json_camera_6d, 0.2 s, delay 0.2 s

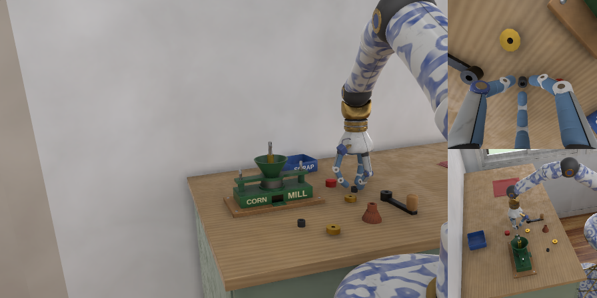R 364 94 954, 7 97 23, -32 -20 93, 27, tips 0 -22 147, 19 11 147, -19 11 146. Base. Camera 369, -8 -97 -23
{"arm": {"position": [0.364, 0.094, 0.954], "rotation": [-0.944, 0.138, -0.299, -0.322, -0.197, 0.926], "gripper": 0.027, "thumb": [0.000, -0.022, 0.147], "index": [0.019, 0.011, 0.147], "middle": [-0.019, 0.011, 0.146]}, "base": [0.000, 0.000, 0.000]}

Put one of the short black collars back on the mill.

{"arm": {"position": [0.365, 0.105, 0.957], "rotation": [-0.945, 0.138, -0.298, -0.321, -0.199, 0.926], "gripper": 0.028, "thumb": [0.000, -0.022, 0.147], "index": [0.019, 0.011, 0.147], "middle": [-0.019, 0.011, 0.147]}, "base": [0.000, 0.000, 0.000]}
